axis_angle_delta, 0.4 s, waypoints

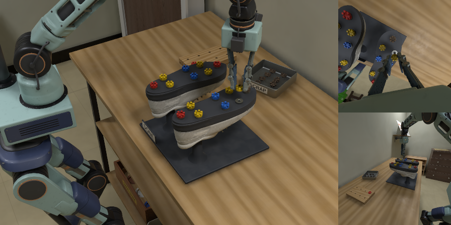R 545 -323 259, 1 1 -100, 74 -67 0, 22. Base. Camera -14 -1314 1044, 26 74 -62, 93 -37 -6

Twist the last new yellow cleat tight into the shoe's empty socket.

position: 0.1 0.0 -0.6; rotation: -0.85 0.18 -0.49 0.1; gripper: 0.0
base: 0.0 0.0 0.0
